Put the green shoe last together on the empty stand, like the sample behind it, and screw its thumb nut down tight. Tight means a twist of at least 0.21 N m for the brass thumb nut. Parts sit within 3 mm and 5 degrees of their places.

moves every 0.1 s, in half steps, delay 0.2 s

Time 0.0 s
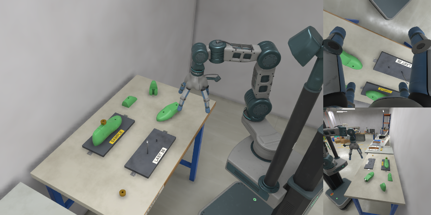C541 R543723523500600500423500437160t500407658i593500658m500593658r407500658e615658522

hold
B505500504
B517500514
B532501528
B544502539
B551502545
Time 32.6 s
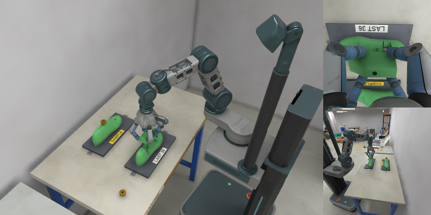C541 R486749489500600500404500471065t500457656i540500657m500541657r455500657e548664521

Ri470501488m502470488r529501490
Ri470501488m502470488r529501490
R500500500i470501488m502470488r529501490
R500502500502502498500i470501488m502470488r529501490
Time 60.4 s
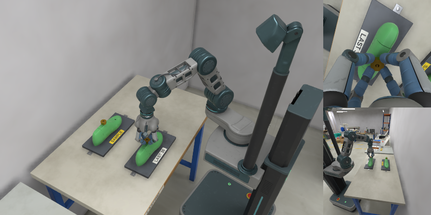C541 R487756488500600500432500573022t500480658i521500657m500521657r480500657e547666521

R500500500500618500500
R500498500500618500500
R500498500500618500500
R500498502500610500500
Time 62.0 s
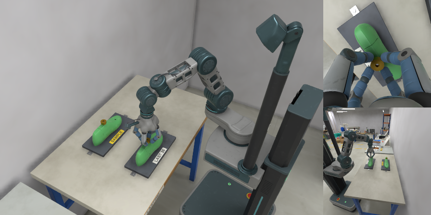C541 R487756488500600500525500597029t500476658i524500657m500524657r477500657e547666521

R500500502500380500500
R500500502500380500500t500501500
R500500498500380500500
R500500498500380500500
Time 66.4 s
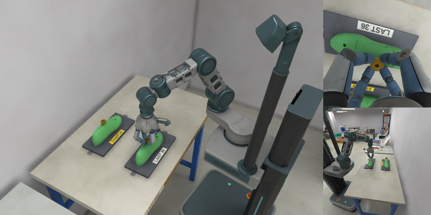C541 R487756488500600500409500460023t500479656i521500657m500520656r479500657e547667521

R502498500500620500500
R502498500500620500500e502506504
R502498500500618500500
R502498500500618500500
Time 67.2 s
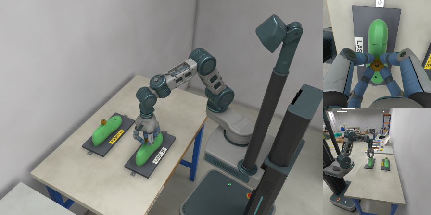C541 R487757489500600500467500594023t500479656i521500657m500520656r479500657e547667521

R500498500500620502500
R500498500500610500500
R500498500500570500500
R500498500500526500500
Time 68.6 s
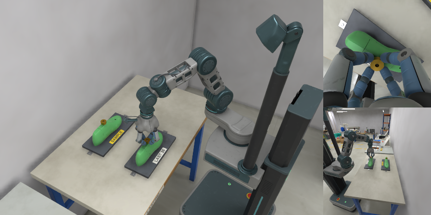C541 R487756489500600500555500584028t500476656i523500657m500523657r477500657e546666521

R502500500500378500500t500499500i503500500m500502500r497500500e505510506
R502500500500378500500t500498501m500503501
R500500502500378500500r498500501
R498500500498378500500t500498501i502500501r498500501
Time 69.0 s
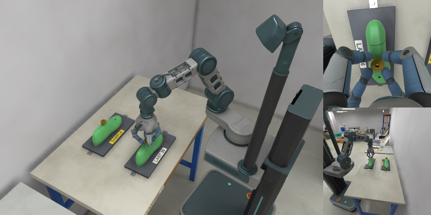C541 R487756488500600500470500595034t500473656i527500657m500527656r473500657e547667521

R500500500500380500500
R500500502500380500500m500501500
R500500500500378500500
R500500500500378500500
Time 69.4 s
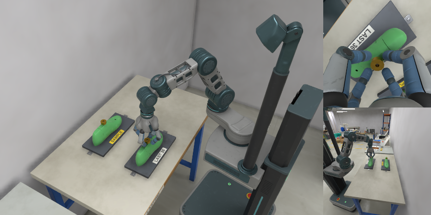C541 R487756489500600500411500546038t500471657i529500657m500528657r471500657e547667521

R500500500500378500500
R500500500500378500500
R500500500500378500500
R500498500500380500500
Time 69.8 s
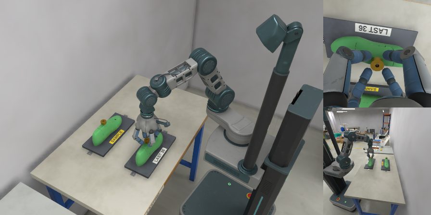C541 R487756489500600499409500459039t500471657i530500658m500529657r471500658e547667521

R500500500500380500500
R500500500500378502500
R500500500500378502500e502510502
R502500500500378502500
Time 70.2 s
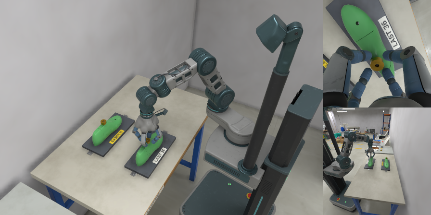C541 R487756489501600499486499401039t500471657i530500658m500529657r471500658e547667521

R502500500500378500500
R500500498500378500500
R500500500500380500500
R502500502500380502500
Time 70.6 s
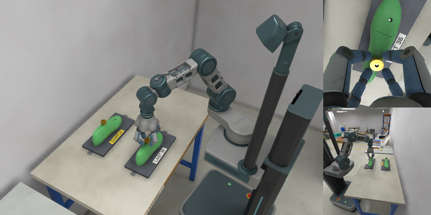C541 R487756488500600499569499427039t500471657i530500658m500529657r471500658e547668522

R502500500500378502500
R500500500500386500500
R498500500500428500500
R500500500
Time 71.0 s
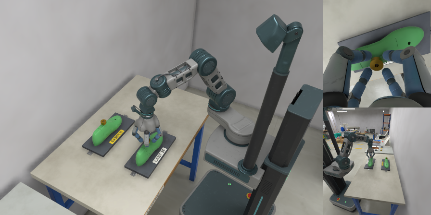C541 R487756488500600500600500507039t500471657i530500658m500529657r471500658e547668522

hold
R500498500500500500500
hold
R500500500
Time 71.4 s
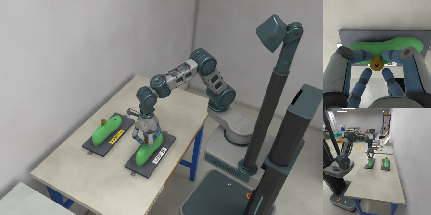C541 R487756488500600500596500528039t500471657i530500658m500529657r471500658e547668522

Rt500506500i493500500m500494500r506500500
R500500500500502500500t500512500i487500500m500488500r512500500
R500500500500506500500t500512500r512500500
R500500500500510500500t500503499i495500498m500496499r505500498
R502500500500520500500t500506496i488500493m500490494r511500494
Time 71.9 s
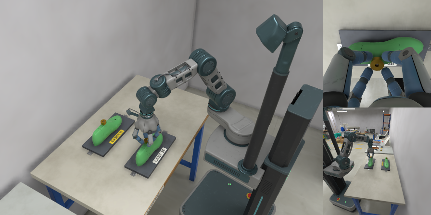C541 R487756488500600500596500528030t500476658i525500658m500525657r475500658e547668522

R502502500500556500500t500512492i479500487m500480488r520500488
R500500500500596500500t500516490i474500484m500476485r525500485
R500498500500618500500i475500485
R500498500500622500500t500515492i476500486m500478487r523500486e502502502
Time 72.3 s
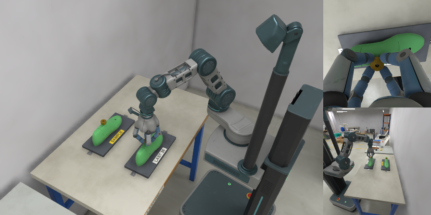C541 R487757488500600500600500507023t500479657i521500657m500521657r479500657e547668522

R500496500500622500500
R500496500500622500500r523500487
R500498500500622500500
R502496500500622500500
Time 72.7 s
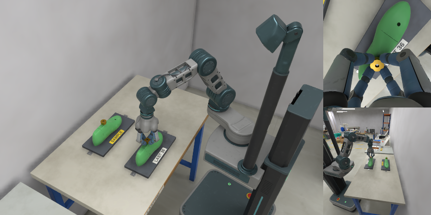C541 R487757488500600500569500428022t500479656i521500657m500520656r480500656e547668522

R502496500500622498500
R502498500500622498500e500504502
R502496500500622500500
R502496500500622500500
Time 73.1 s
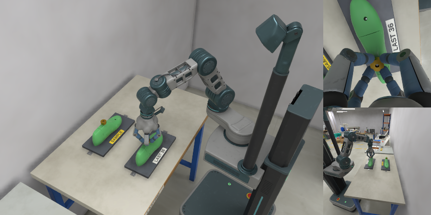C541 R487757488500600500498500400022t500479656i521500657m500520656r480500656e547667521

R500496500500622498500
R502496500500622500500
R502496500500622500500
R502496500500620500500
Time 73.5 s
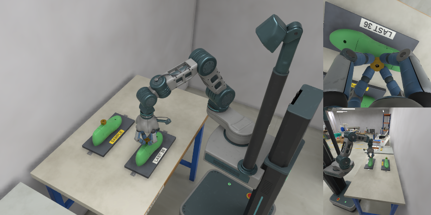C541 R487757489500600500414500449022t500479656i521500657m500520656r480500656e547668521

R500496500500614498500
R500496500500604500500
R502496500500588500500
R502496500500572500500e502506504
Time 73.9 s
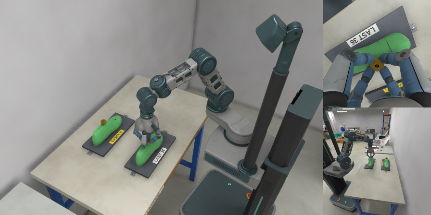C541 R487757489500600500406500533022t500479656i521500657m500520656r480500656e547667521

R500496500500560500500
R500496500500552500500
R500496500500548500500
R500496500498546500500
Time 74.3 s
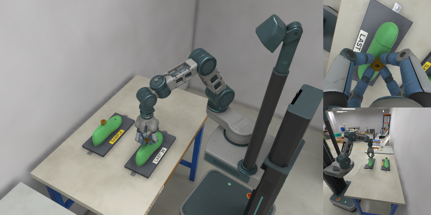C541 R487757489500600500434500575022t500479656i521500657m500520656r480500656e547667521

R500496500498546500500t500512495i479499488m501481490r520499489
R500496500500548500500t500509496i483499491m501485492r516499492
R500496500500548500500t500511495i481499489m501483491r518499490
R500496500500548500500t500513494i478499488m501480489r521499488
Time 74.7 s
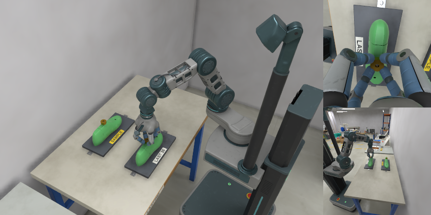C541 R487757489500600500468500595022t500479656i521500657m500520656r480500656e547667521

R500496500500548500500t500514493i476499486m501477487r523499486
R500496500500546500500i476499486m501478487r523499486
R500496500500534500500i476499486m501478487r523499487
R500496500500524500500i476499486m501478487r523499487
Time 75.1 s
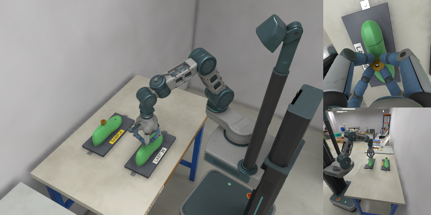C541 R487757489500600500502500600022t500479656i521500657m500520656r480500656e546667521

R500496500500518500500i476499486m501478488r523499487
R500500500500494500500i476499486m501478488r523499487
Ri476499486m501478488r523499487
Ri476498486m501478487r523498486
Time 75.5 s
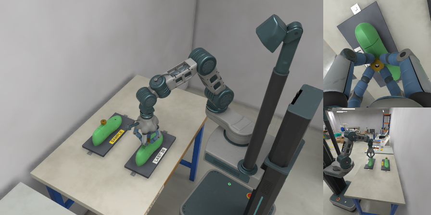C541 R487757489500600500522500598022t500479656i520500657m500520656r480500656e546667521

Ri476498486m501478487r523498486
Ri476498486m501478488r523498487
Rt500509496i485499492m501486493r514499493
R500498500t500501499i497500499m500498499r503500499
R500496500t500498500i502500500m500502500r498500500
R500494500t500496500i504500500m500504500r496500500
R500486500t500492500i509500500m500508500r492500500
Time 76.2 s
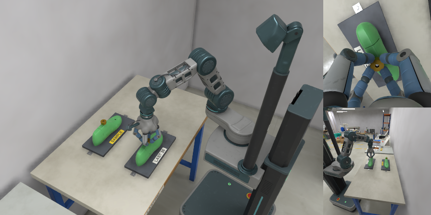C541 R487757489500600500516500599022t500479656i521500657m500521656r479500656e546667521

R502474500t500483501i518500500m500518501r482500500
R502456500t500486501i515500501m500515501r485500501
R500428500
R500406500
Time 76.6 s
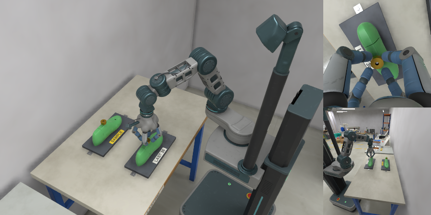C541 R487754488500600500516500599040t500470656i530500657m500529657r471500657e547666521

R500396500i501500500r499500500
R500404500
R500426500
R500452500
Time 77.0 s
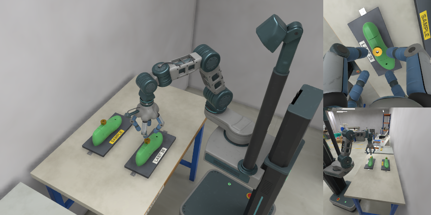C541 R487739488500600500516500599059t500461657i539500658m500539657r461500657e550663523

R500478500
hold
hold
hold
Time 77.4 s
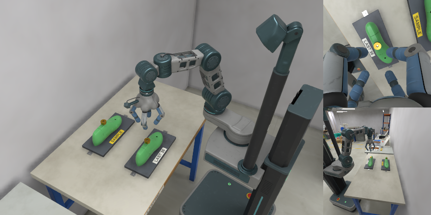C541 R487724488500600500516500599060t500461657i539500658m500540657r461500657e551662522

hold
hold
hold
hold
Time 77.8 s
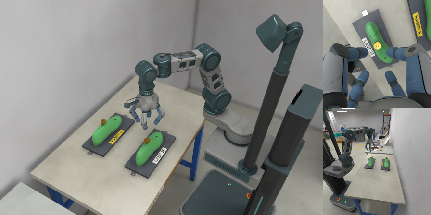C541 R487724488501600500516500599060t500461657i539500658m500540657r461500657e551662522

hold
hold
hold
hold
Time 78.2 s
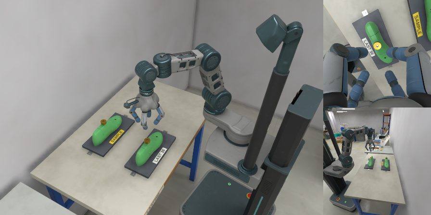C541 R487724488501600500516500599060t500461657i539500658m500540657r461500657e551662522

done
